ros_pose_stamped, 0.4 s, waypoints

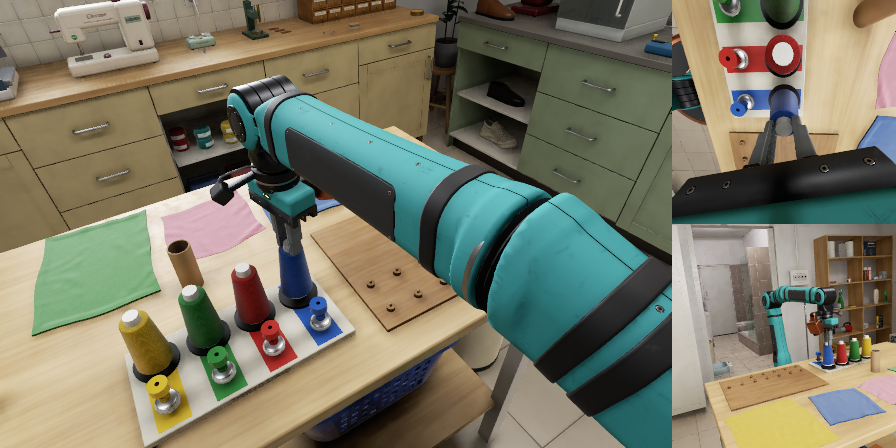R 493 -70 142, 0 0 -100, 100 -3 0, 23. Camera 68 211 579, 58 -53 -63, -71 -71 -6
pose: {position: {x: 0.4932, y: -0.0700, z: 0.1417}, orientation: {x: 0.717, y: 0.697, z: 0.000, w: 0.000}}
gripper: {position: 0.0227}

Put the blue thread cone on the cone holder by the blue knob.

pose: {position: {x: 0.4933, y: -0.0702, z: 0.1324}, orientation: {x: 0.717, y: 0.697, z: 0.000, w: 0.000}}
gripper: {position: 0.0126}
